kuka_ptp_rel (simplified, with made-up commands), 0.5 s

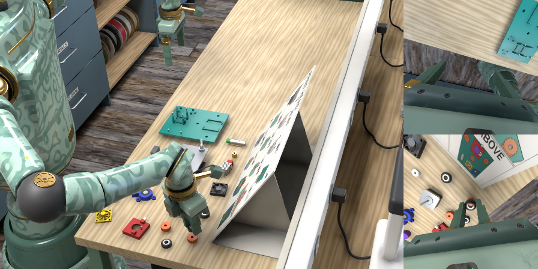R joints 81 60 -92 100 103 -83 28, 482 -322 51, 10 7 -99, 60 -80 0, 24. L joints 95 65 -92 113 121 -105 65, 432 317 151, 1 0 -100, -29 -96 0, 110. Torso joints 357. Base. Camera 563 -1274 1055, -3 79 -61, 100 -1 -6

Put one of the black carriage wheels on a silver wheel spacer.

R: PTP_REL {A1 4.90, A2 -11.38, A3 -1.91, A4 6.78, A5 0.02, A6 -6.83, A7 28.25}
R: GRIP(19.5)
L: PTP_REL {A1 0.01, A2 0.03, A3 0.00, A4 0.06, A5 0.00, A6 0.00, A7 0.02}
